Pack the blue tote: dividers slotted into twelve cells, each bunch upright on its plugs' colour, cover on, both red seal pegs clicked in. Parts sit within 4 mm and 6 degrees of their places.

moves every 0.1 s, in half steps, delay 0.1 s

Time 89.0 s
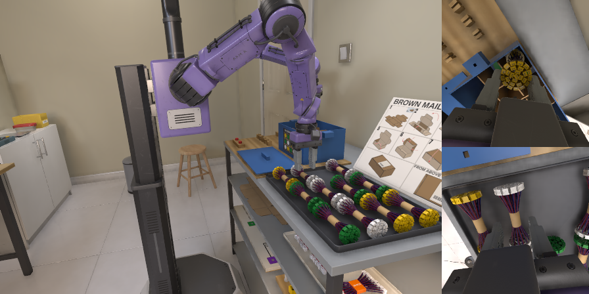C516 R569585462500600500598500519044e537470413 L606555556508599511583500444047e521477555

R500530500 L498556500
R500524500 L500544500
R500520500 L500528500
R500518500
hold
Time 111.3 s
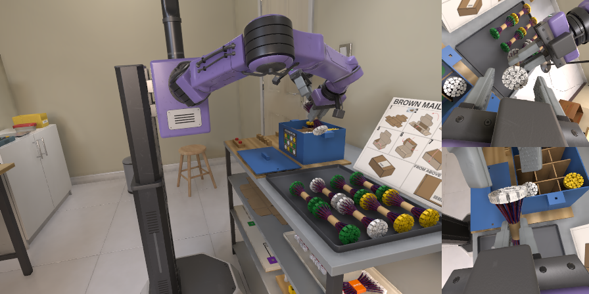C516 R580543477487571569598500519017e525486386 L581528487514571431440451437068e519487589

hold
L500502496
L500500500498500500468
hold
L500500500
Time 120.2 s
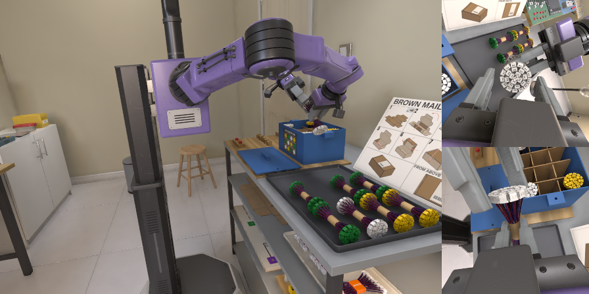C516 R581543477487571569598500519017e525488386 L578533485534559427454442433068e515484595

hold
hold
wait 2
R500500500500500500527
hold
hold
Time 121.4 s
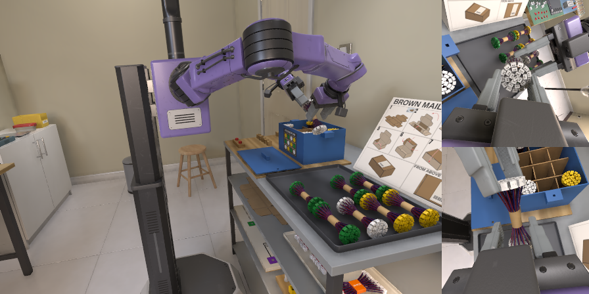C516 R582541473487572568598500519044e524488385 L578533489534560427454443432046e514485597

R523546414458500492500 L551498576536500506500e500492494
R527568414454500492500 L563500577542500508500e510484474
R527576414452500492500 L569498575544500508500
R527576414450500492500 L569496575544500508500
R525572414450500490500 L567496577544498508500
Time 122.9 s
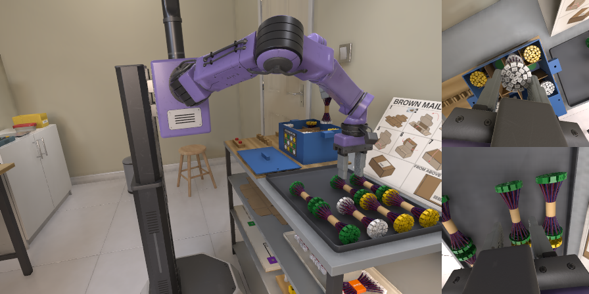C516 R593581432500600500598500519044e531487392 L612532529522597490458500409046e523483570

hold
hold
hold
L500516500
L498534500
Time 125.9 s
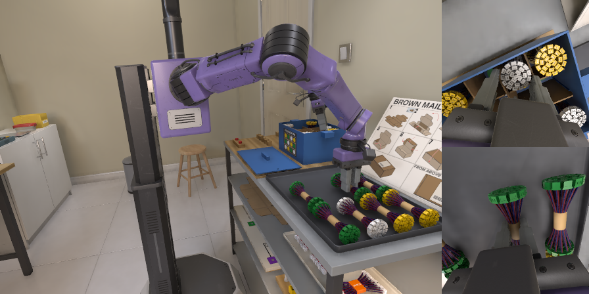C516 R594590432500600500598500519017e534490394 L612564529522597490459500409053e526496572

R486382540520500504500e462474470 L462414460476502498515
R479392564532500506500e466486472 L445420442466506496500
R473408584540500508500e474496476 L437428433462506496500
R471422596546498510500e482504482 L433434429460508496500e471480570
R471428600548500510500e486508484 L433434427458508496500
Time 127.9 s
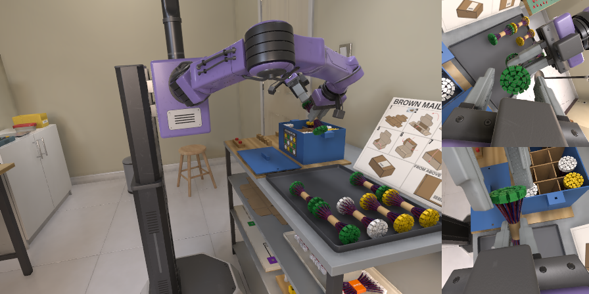C516 R580543477487571569598500519017e525489386 L579532485525564427447446435065e517488593

L500500500
hold
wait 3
R500500500500500500527
hold
R500500500
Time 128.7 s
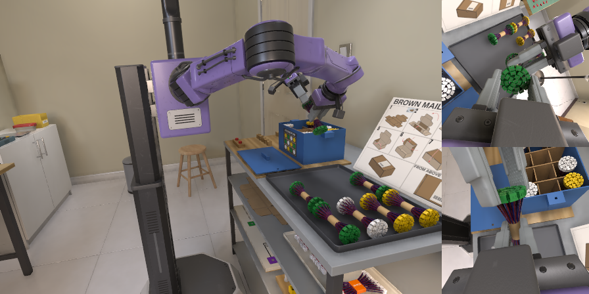C516 R581543477487571569598500519028e525489386 L579532485524564427447446435046e517488593

hold
R500496496 L500500504
R504482476 L500500526502500500500
R510470450496500498500 L502500554506500500500
R519482418486500496500 L517498580518500502500e482492528
R523508396476500494500 L535498594532500504500e488484512
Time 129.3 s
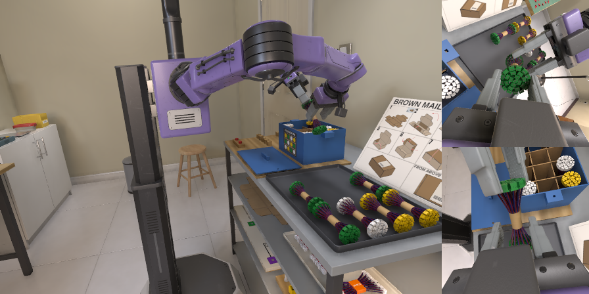C516 R581541473487571569598500519044e523489384 L579533488525565428447446434046e516488595

R527536384468500494500 L551498600540500506500
R531550378464500494500 L559500601546498506500
R531558378462500494500 L563500601546498506500
R531558378462500494500 L563496603548498506500
R529558378462500494500 L561494605548500506500
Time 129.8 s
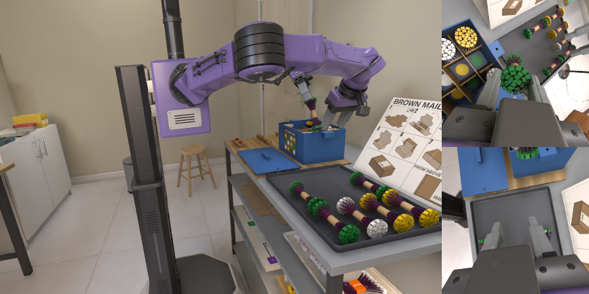C516 R587547450490585553598500519044e519490381 L589533509522583448449464422046e515483594

R531556378462500494500e498510496 L561494605548500506500e520486446
R531558378460500494500 L561494603548498506500
R531558378460500492500 L561494601546498506500
R531556376460500492500 L557494595544498506500
R529556378462500492500 L549494584538500504500
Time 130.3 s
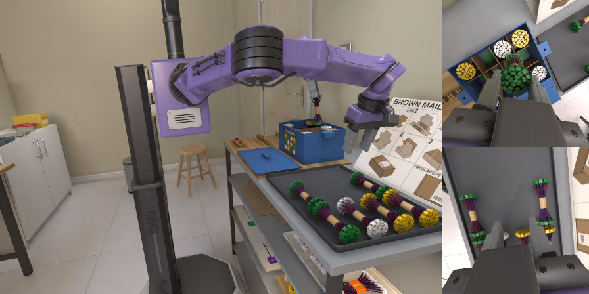C516 R593559424495596528598500518044e519491380 L602531531517596479451490414046e519480583

R529562382462500494500 L531496556526500502500
R527570394466500494500 L516496528514500500500
R519578424474500496500 L506498508
R510582454484498496500
R504560480
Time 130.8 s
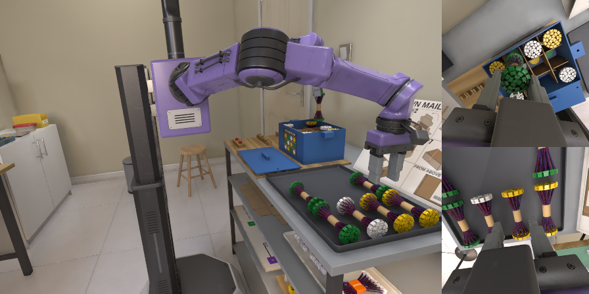C516 R599573400499600503598501518044e521493382 L609531542515599496451504413046e522481574

R502532492
hold
hold
hold
hold
L500518500
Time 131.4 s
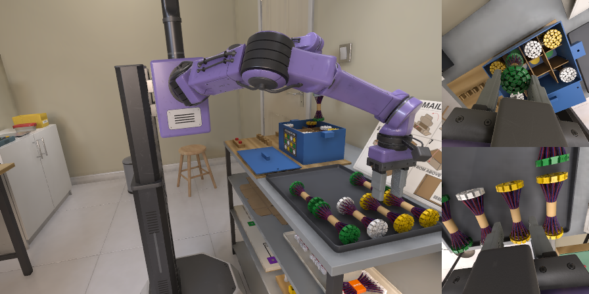C516 R600580398500600500598500519044e523494383 L609531542515599496451505413046e522481574

L498534500
L498548502
L498550502
L498556502e506526514
R500502500 L498562500
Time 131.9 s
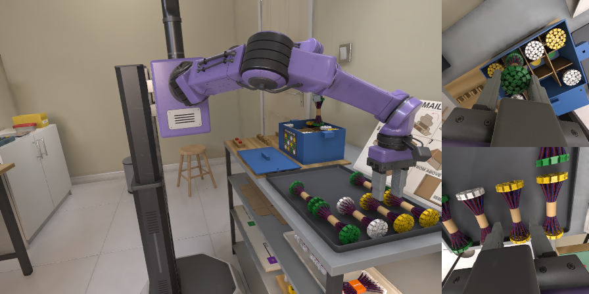C516 R600580398500600500598500519044e523494383 L609537542515599496451504413046e522483575

R500510500 L500566500
R500522502 L500568500
R500532502 L500568502
R500538502 L498566500
R500538500e512516506 L498566500
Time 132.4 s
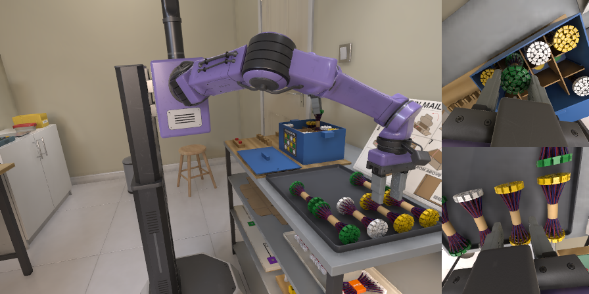C516 R600583398500600500598500519044e524495384 L609551542515599496451504413046e524489577

R498536500e510518504 L498562500
R500530500 L500554500
R500524500 L500544500
R500520500 L500528500
R500518502
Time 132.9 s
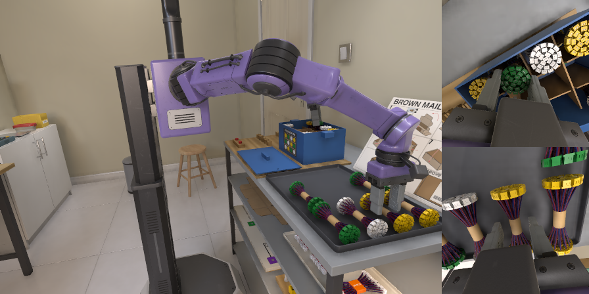C516 R600591398500600500598500519044e526497385 L609564542515599496451504413046e525495577

R500512502
hold
hold
R498500500500500500464 L500500500500500500510
L500500500500500500507
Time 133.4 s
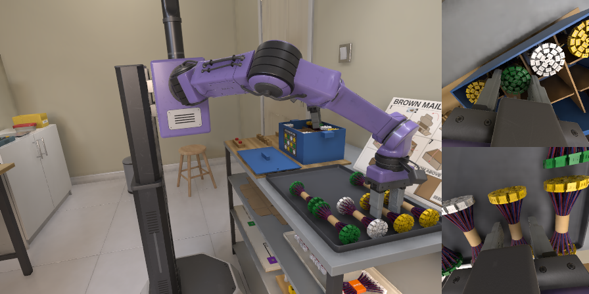C516 R600593398500600500598500519044e527498386 L609566542515599496451505413046e525495577

hold
hold
R500494500 L500496502
R500466500 L500476500
R500432502 L498452498
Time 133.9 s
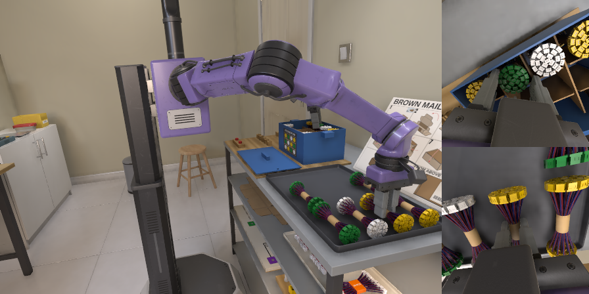C516 R600593398500600500598500519017e527498385 L609566542515599497451505413053e525495577

R496404520506500500500 L488432484494500500500e492470514
R488392542512500502500 L476424468486500502515e488468522
R479404576520500504500 L464428446476498502500
R473422602528500508500 L459438432470498502500
R471438620534500508500 L455446422466498502500
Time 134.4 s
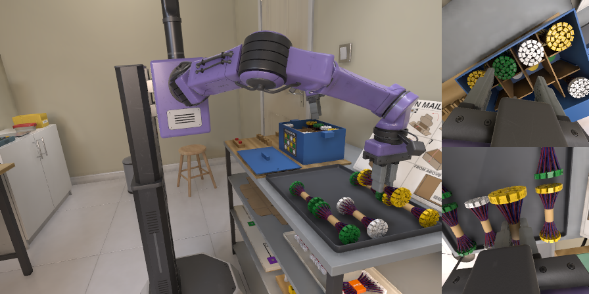C516 R598575404500600506598499519017e521493382 L606553538515598490451499413068e523489580

R469444628536500508500 L453448420464498502500
R467446630536500508500e496498498 L451448418464500502500
R465448630538500508500 L451446418464500502500
R465448630538500508500 L451446418464500502500e488498530
R467448630538500508500 L451446418464498504500
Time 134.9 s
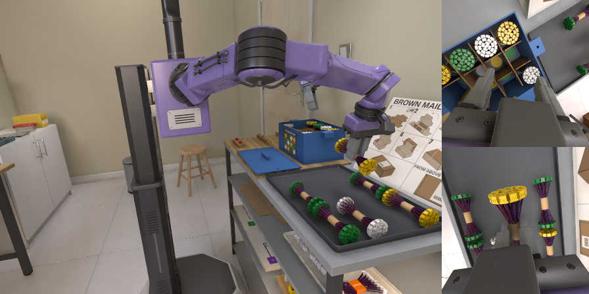C516 R592563430494595530598500519017e520492381 L596542521515593466452476415068e519484587

R467446632538500508500 L451446418464498504500
R467446632538500508500 L451446420464498504500
R467444630538500508500 L451446420464500502500
R467446628538500508500 L453448422464500502500
R469448618536500506500e516502512 L463464428470500502500e500514508
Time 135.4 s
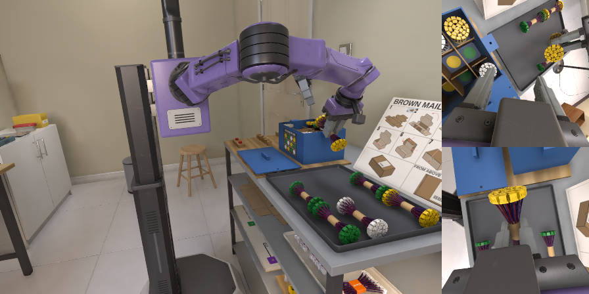C516 R585551458489583554598500519017e522489383 L585530503513581443454454424068e517483592

R473456604530500506500e516504512 L475484434478500502500
R483470568520502504500 L487506444486500500500
L496520452492500500500
R498496512 L502530460
R500500504502500500500 L504534466
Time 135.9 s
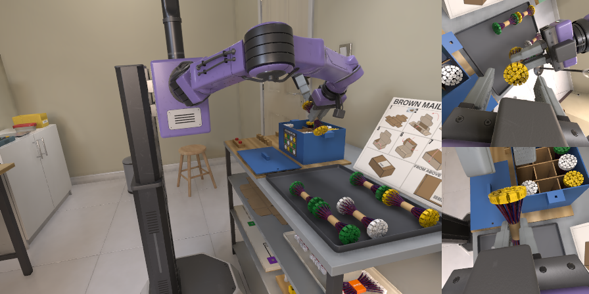C516 R580543477487571569598500519017e525489385 L580527489513571431454442432068e518486591

R500500502 L504524476
hold
hold
L500500502500500500468
hold
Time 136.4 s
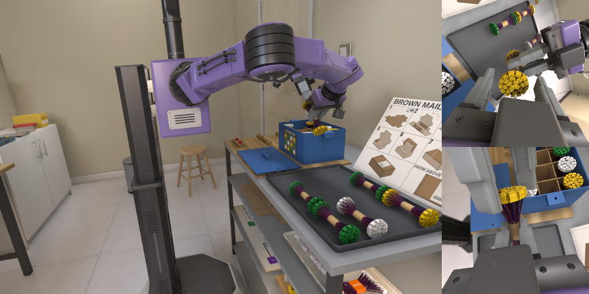C516 R581543477487571569598500519017e525490385 L581532484513571431454442432068e520488587

L500500500
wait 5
L498498500
hold
hold
R500500500500500500527
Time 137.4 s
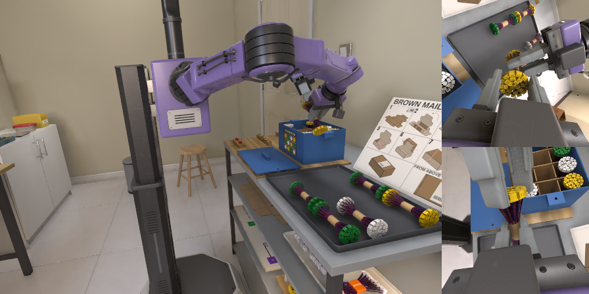C516 R580543477487571569598500519017e525490385 L581531484513571431455442432046e520488587

hold
hold
L500500502
R500498496 L500500506
R508482472496500500500 L496500526502500500500
R520472444490500498500 L494500552506500500500
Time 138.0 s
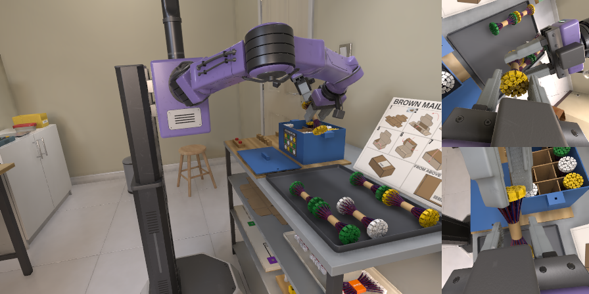C516 R581543477487571569598500519044e525490385 L580531484513571431454442432046e520488587

R537492426478500496500 L493500574518500502500
R549528420466500494500 L497500588530500506500e482472520
R559560421456500492500 L501500592538500508500
R565572421452500490500 L505502594542500508500
R567576423450500490500 L507502594546500508500
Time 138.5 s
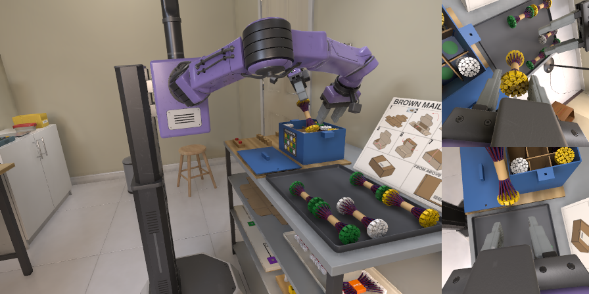C516 R588545463489582556598500519044e525487386 L580531499511580441456451425046e516483592

R565574423450500490500 L505498594546500508500
R565574423450500490500 L503496592546500510500e494466480
R565574423450500490500 L505496594546500510500e496472480
R565578423450500490500 L505498594546500508500
R561584429452500490500e544518550 L507496592544500508500
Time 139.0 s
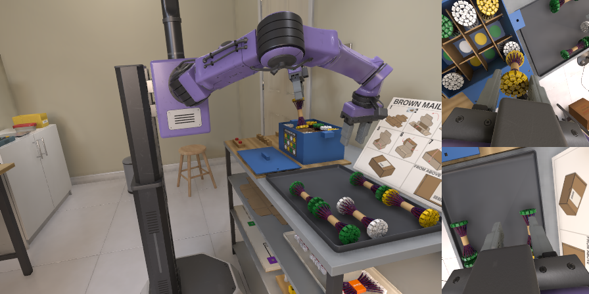C516 R602561446495597524598500519044e533484395 L581532519505595470458475413046e514475590

R544594446464498492500e540528544 L505496586542500508500
R526596466478498494500e534536534 L503494574536500506500
R512570484e520526520 L502496548526500504500
R504538494496500498500
L500498508
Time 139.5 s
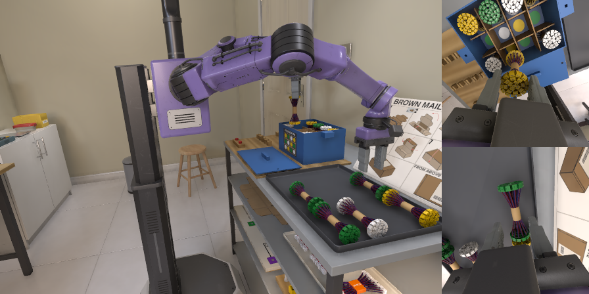C516 R611579435499600501598500519044e541489404 L582531536500600498459498409046e513471586

hold
hold
hold
L500518500
L500536500
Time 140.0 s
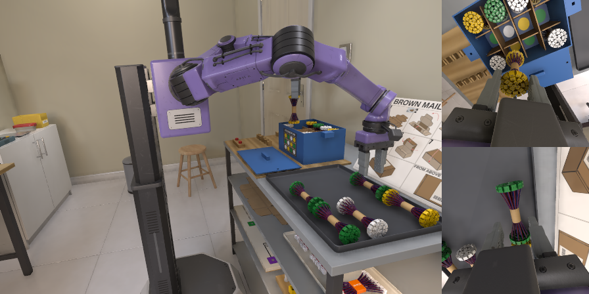C516 R611580435500600500598500519044e541490405 L582531537500600500459500409046e513470585

L498548500
L500552500
L500556502e510526508
R500502500 L500562502e512530508
R500510500 L498566500e512532508
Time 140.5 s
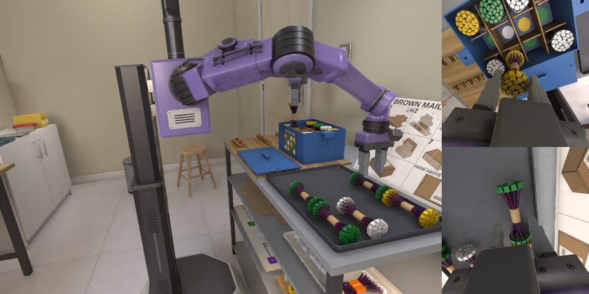C516 R611580435500600500598500519044e541490405 L582540537500600500459500409046e515474586

R500522500 L498568500
R500532500 L498568500
R500538500 L500566500
R500538500 L500564500
R500536500 L500564500
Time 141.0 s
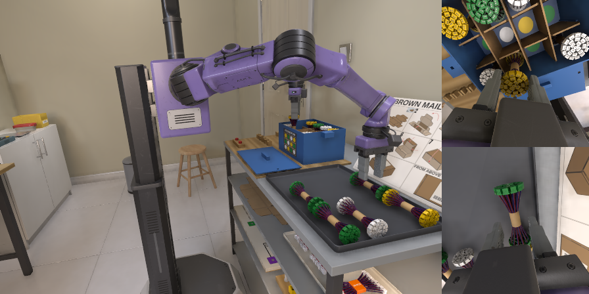C516 R611585435500600500598500519044e542492406 L582555537500600500459500409046e517480587

R500530500 L498554500e510530502
R500524502 L498544500
R498520502 L500526500
R498518502 L500514500
hold
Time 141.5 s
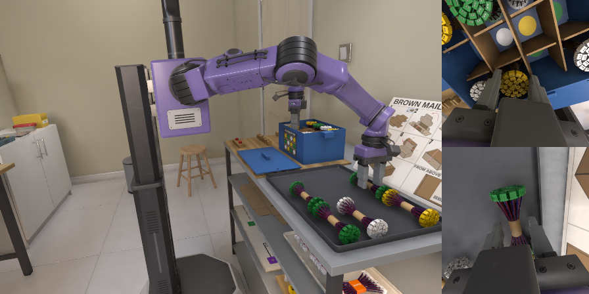C516 R611592436500600500598500520044e544495407 L582566537500600500459500409046e519485587

R500506498
hold
R500500500500502500464 L500500500500500500510
L500500500500500500507
hold
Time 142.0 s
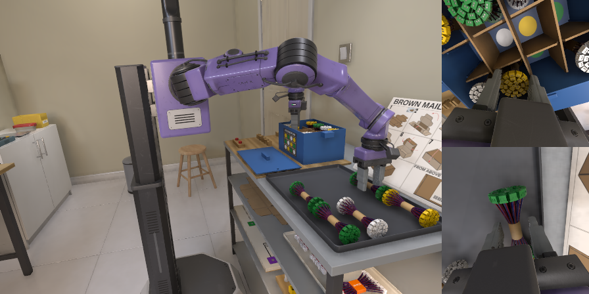C516 R611593435500600500598500519035e544496408 L582566537500600500459500409054e519486587

hold
R500494500 L498494500
R500464500 L498468498498500500500
R498426502502500500500 L498438494496500500500
R486394516508500502500e472454468 L498418472486502498500
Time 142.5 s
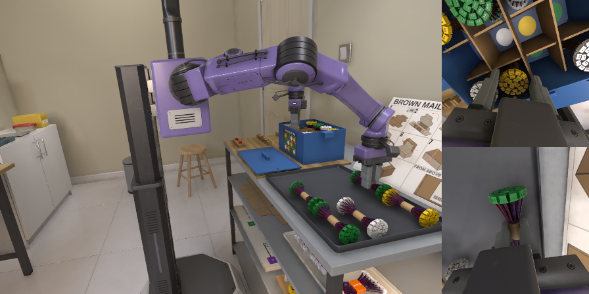C516 R611590436500600500598500519017e544495407 L582564537500600500459500409053e519485587

R472382536518500504500e464456458 L494414448474502494515
R453392560530500506500 L493422428464504492500
R443408577540498508500 L493430418460504490500e488498524
R435422587546498510500 L495436416458504490500e492506522
R433428591550500512500 L495438414456504490500e494512522
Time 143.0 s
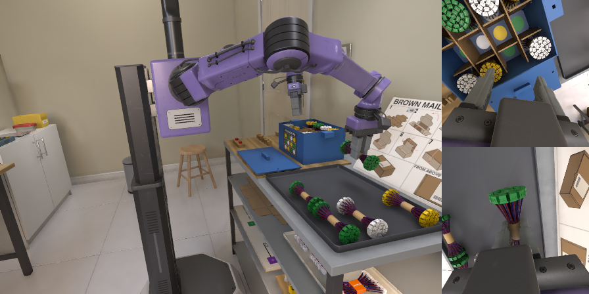C516 R603568446497598518598499519017e536487399 L581547524505598479456483412068e516480590

R433428593550500512500 L493436414456504490500e496514520
R431428593550500510500 L491436414456506490500
R431426593550500510500 L491436414456506490500
R431426591550500510500 L493436416456504490500
R437430583548500510500 L493442416458504492500
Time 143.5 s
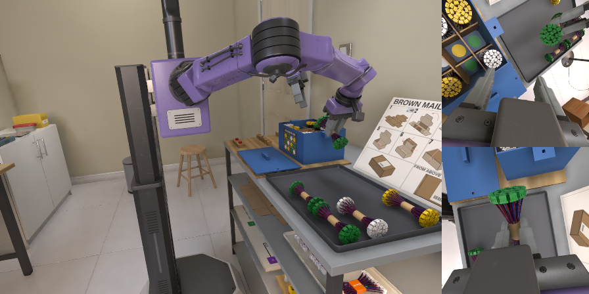C516 R589553465491585551598500518017e529487390 L579533506510585449451460423068e515482594

R445438574542500508500 L495450418462504492500
R464458548528500506500 L499476426472504494500
L503504434482502496500e520530478
L507528444e522526470
L508538454e520524470
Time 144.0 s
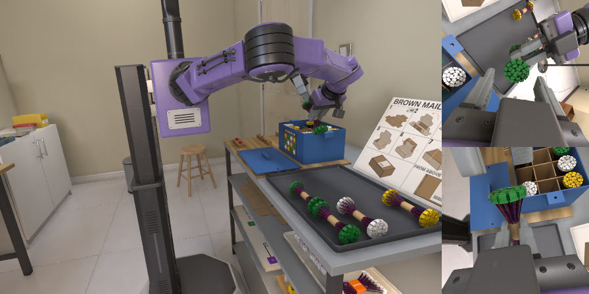C516 R580543477487571569598500518017e525490385 L579527490513572431447446434068e517486592

R500500502 L506530470
hold
hold
L498500500500500500468
hold
